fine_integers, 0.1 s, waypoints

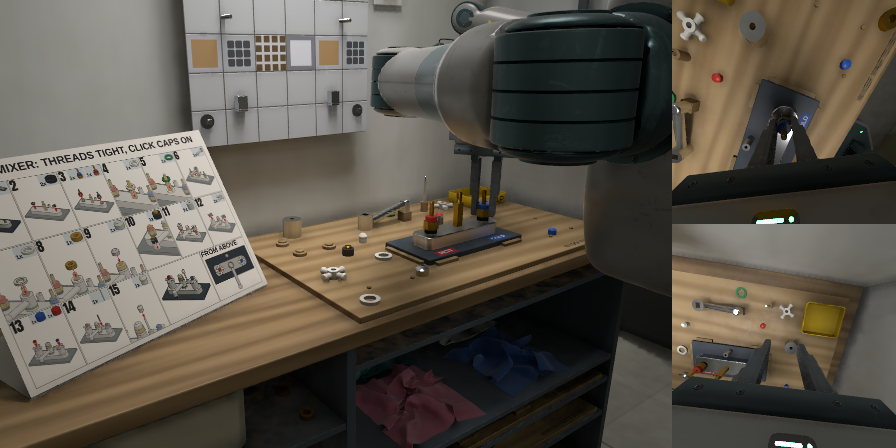R 758 -327 209, 0 0 -100, 5 -100 0, 49. L 593 -237 75, 0 0 -100, -84 -54 0, 25. Base. Camera -225 639 398, 81 -50 -29, -53 -85 0
75789,-32684,20854,-31389,-843,39,4861,59298,-23686,7484,27512,-15137,4,2503,0,0,0

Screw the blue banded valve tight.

75784,-32671,20827,-31387,-840,40,4861,59300,-23683,7531,27564,-15042,-24,3903,-22,-5,-5
